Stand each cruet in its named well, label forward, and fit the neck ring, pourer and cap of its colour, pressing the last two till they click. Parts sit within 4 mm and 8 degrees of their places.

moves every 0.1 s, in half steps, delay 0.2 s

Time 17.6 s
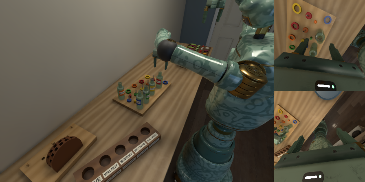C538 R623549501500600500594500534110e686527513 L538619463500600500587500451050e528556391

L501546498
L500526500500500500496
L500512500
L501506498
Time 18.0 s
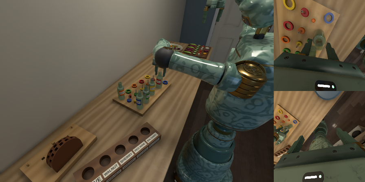C538 R623549501500600500594500534110e686527513 L538629462500600500587500451043e527562391

hold
hold
L500498500
L500498500500500500460
L500498500500500500460
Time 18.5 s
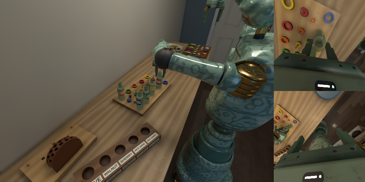C538 R623549501500600500594500534110e686527513 L539630462500600500587500451043e527563391

L500498500501500502461
hold
L502498499500500500500
hold
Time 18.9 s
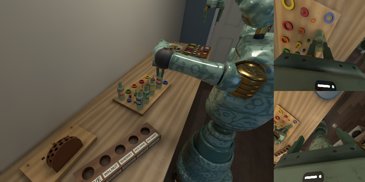C538 R623549501500600500594500534110e686527513 L538630462500600500587500451024e527563391

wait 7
L501474498500498500500
L501448496500494500500
L498420494499484498500
L497400488499476496500
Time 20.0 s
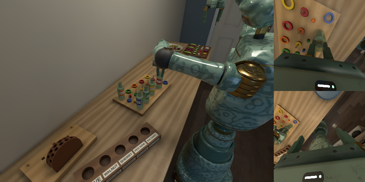C538 R623549501500600500594500534110e686527513 L539628462500600500588500452024e527562391

L494390479499470496500
L489392468499466496500
L483404455498462494500
L480418441498462494500
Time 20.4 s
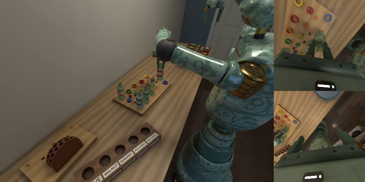C538 R623549501500600500594500534110e686527513 L538609460502600500594498466024e527551388

L472434429498464494500
L467450418498464494500
L464468406498464494500
L459484399501464496500
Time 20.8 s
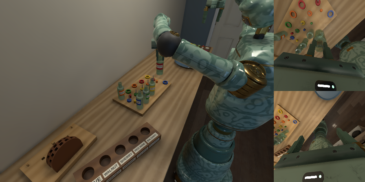C538 R623549501500600500594500534110e686527513 L533591448506600500600494493024e526542375

L458500395501466496500
L456512396499470496500
L457520398499472496500
L457524398499474496500
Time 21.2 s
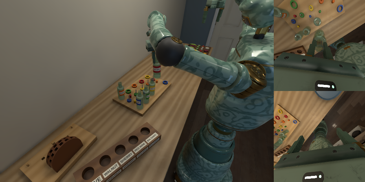C538 R623549501500600500594500534110e686527513 L525587427509600503598491520024e522542354

L459528397501474496500
L459528399501474496500
L457528398499474498500
L457528398499474498500
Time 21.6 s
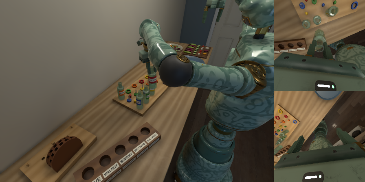C538 R623549501500600500594500534110e686527513 L516591406511599505591488539024e523548332

L459528397501474498500
L459528397501474498500
L457528398501474498500
L458528400499474498500
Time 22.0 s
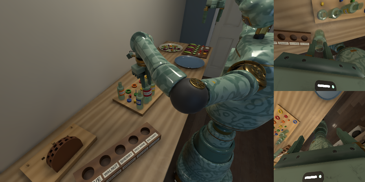C538 R623549501500600500594500534110e686527513 L507597385512599509582485556024e529556314

L457532398499474498500
L457534398501474498500
L460534401501474498500
L461536405501474498500
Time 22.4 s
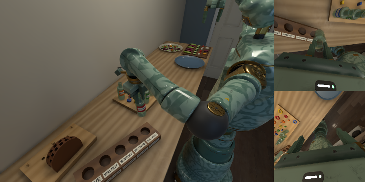C538 R623549501500600500594500534110e686527513 L498603363512598513569483570024e537564302

L468536424500480500500
L476534444500488500500
L487528468
L496522487
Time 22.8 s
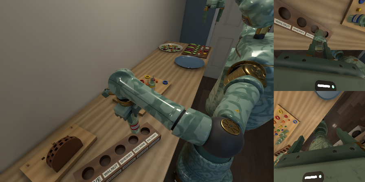C538 R623549500500600500594500534110e686527513 L489612343511598517555480581024e543570295

L499518498
L500514500
L500508500
L502504499
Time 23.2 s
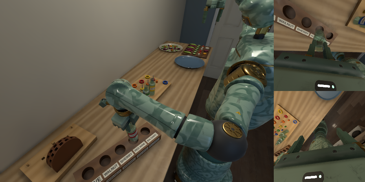C538 R623549501500600500594500534110e686527513 L488616341511598517554480582024e544571294

hold
hold
hold
L499510511
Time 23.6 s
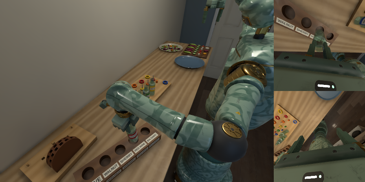C538 R623549501500600500594500534110e686527513 L488618341511598517554480582024e544571294

L500522521500502500500
L501526518
L500522508500502500500
L500514500
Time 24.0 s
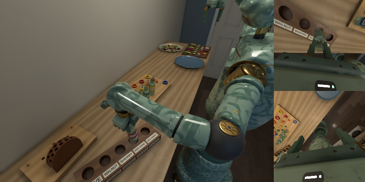C538 R623549501500600500594500534110e686527513 L488621343511598517554480582024e543571295

L499506498
hold
hold
hold
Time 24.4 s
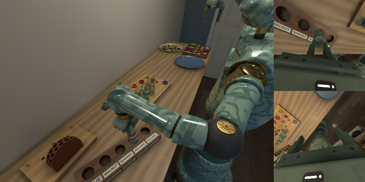C538 R623549500500600500594500534110e686527513 L487624344511598516555480581024e542571295

L502502499
L500506500
L500508500
L499506498
L498504494
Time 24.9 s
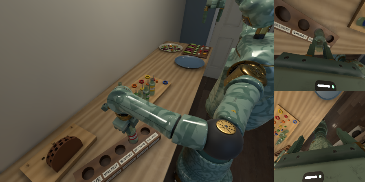C538 R623549501500600500594500534110e686527513 L487625344511598517555480581024e542571295

L498502492499500502500
L503502503490500507500
L511502516479500514500
L512504522478500517500
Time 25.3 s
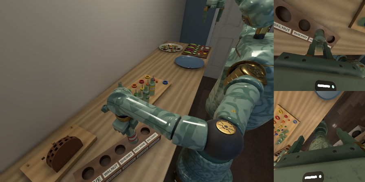C538 R623549501500600500594500534110e686527513 L487626344509599514555483582024e543571295

L512504520483500513500
L508502512490500507500
hold
hold
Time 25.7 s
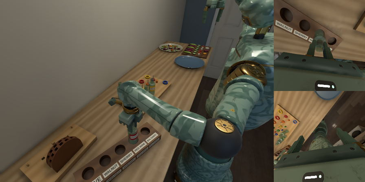C538 R623549501500600500594500534110e686527513 L490627347500600501556499583024e542571296

hold
L502508499
L502518499
L502524499
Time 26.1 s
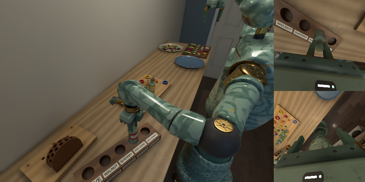C538 R623549501500600500594500534110e686527513 L490627347499600500556500583024e542571296

L500522500
L500514500
L502508499500500500516
hold
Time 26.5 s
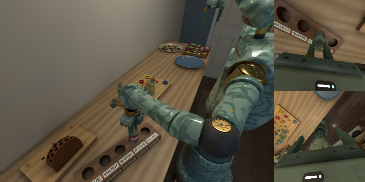C538 R623549501500600500594500534110e686527513 L490632347499600500556500583024e542571296

hold
hold
L500498500
L500480500
L501456504500500500510
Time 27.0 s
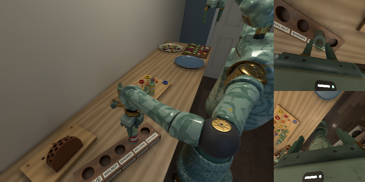C538 R623549501500600500594500534110e686527513 L490633347500600500556500583040e542571296

L508434521502500501500
L514424542503502503500
L524438570504504505500
Re500500500 L530460591504504505500e471472531
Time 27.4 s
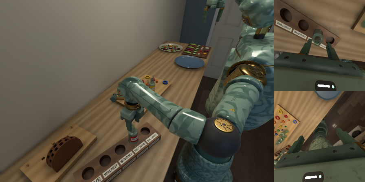C538 R623549500500600500594500534110e686527513 L491622350499600502556500583050e541570296

L533476603504502505500
L535482604504502505500
L538490606505504503500
L536490606505504503500
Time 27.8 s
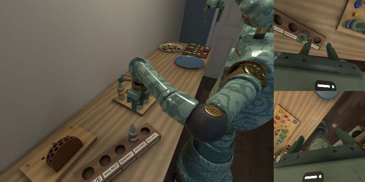C538 R623549501500600500594500534110e686527513 L497614369494600503558501582050e536565302

L536494606505502505500
L538496606505502505500e465474574
L538496606505504505500
L536496606505504505500
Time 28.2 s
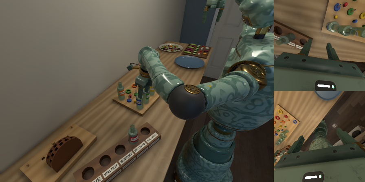C538 R623549501500600500594500534110e686527513 L506613395490599506560501580050e525558320

L536500606505502503500
L536500606505502503500
L538502606505504505500
L537504604505504505500
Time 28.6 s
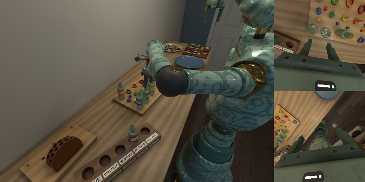C538 R623549501500600500594500534110e686527513 L512612414488599508561501579050e521555334

L533508595505502505500
L526512580505502503500
L517514555
L511514530
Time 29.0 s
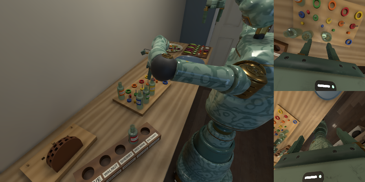C538 R623549501500600500594500534110e686527513 L520613435484598511563501578050e518555355

L504508513502500501500
L501504504
hold
hold
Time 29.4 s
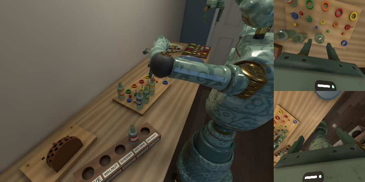C538 R623549501500600500594500534110e686527513 L522616441484598513563501577050e519556363

hold
L501518504
L500536508500500500497
L500548506
L501552502
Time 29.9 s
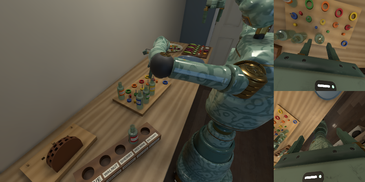C538 R623549501500600500594500534110e686527513 L522617442484598513563500577050e518557363

L502542501
L502526499500500500497
L500512500
L500506500
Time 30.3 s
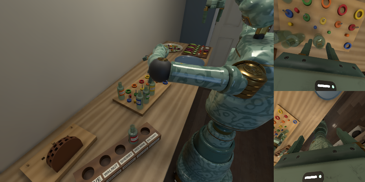C538 R623549501500600500594500534110e686527513 L522628443484598513563501577047e518563365

hold
hold
L502498499500500500460
L502498499500500500460
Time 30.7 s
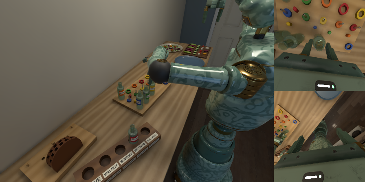C538 R623549501500600500594500534110e686527513 L522630443484598513563501577044e518564365

L500498500500500500490
L499498498500500500490
L501498498500500500490
L502498499
hold
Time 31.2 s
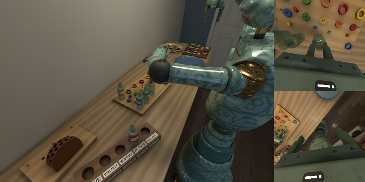C538 R623549501500600500594500534110e686527513 L522630443484598512563501577024e518564365

hold
hold
L499478498
L499452498502500499500
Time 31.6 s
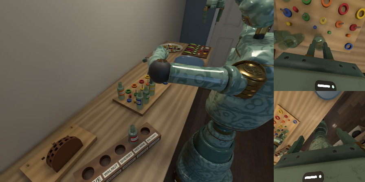C538 R623549501500600500594500534110e686527513 L522630443484598512563501577024e518564365

L499422496504498499500
L497402490
L493392481503496497500
L486394471503496497500
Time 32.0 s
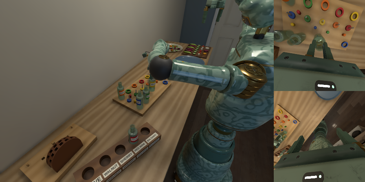C538 R623549501500600500594500534110e686527513 L521615442484598514563499578024e518556362

L478404456503496497500
L472414443503496497500
L463430427505494496500
L458450416505494496500
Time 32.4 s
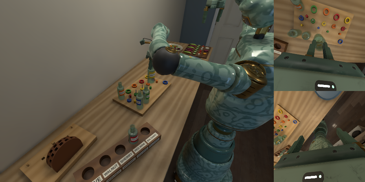C538 R623549501500600500594500534110e686527513 L518596435486598516560496580024e520549356

L452470410503496497500
L451488406501496498500e516510415
L450504402501496498500e520516414
L450512404502496499500
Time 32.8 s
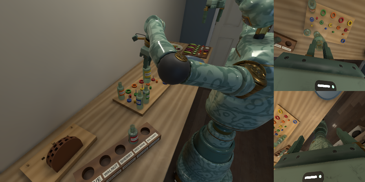C538 R623549501500600500594500534110e686527513 L507587414488598519557491582024e523548333

L448520404502496499500
L450526404502496499500
L450528404501496498500
L451526406501496498500
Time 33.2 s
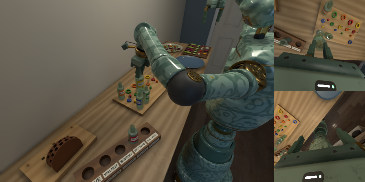C538 R623549501500600500594500534110e686527513 L496591394489597521555488583024e528554317

L451526408502496499500
L453528405502496499500
L453528405502498499500
L451526406501498498500
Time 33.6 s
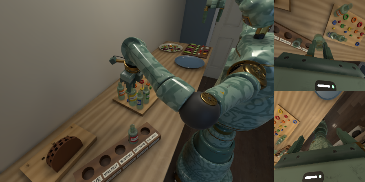C538 R623549501500600500594500534110e686527513 L487596377490597522553486584024e532560308

L451526408501496498500
L451528408502496499500
L451528406502496499500
L453528407502496499500
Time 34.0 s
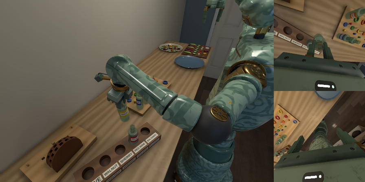C538 R623549501500600500594500534110e686527513 L475603354492597525551483585024e538566300

L453528407502496499500
L454530409502496499500
L453532411502496499500
L457534419
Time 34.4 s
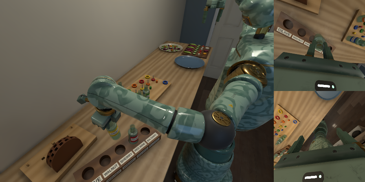C538 R623549501500600500594500534110e686527513 L466609337492596527548480585024e539567299

L465532433500498500500
Re500502500 L475530453e478494527
L487526475
L495518491
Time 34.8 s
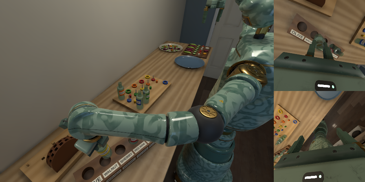C538 R623549500500600500594500534110e686527513 L457617320493596528547478586024e534567305

L500516500
L500512500
L500508500
L501502502
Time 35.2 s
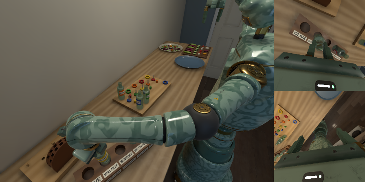C538 R623549501500600500594500534110e686527513 L456621319492596528547479586024e533567305

hold
hold
hold
L497504505500506500500
L493508510500512500500
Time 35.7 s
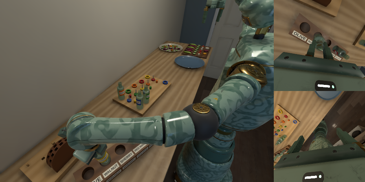C538 R623549501500600500594500534110e686527513 L456622319492596528547479586024e533567306

L494510508499510498500
L499508502
L500504500
L501504498
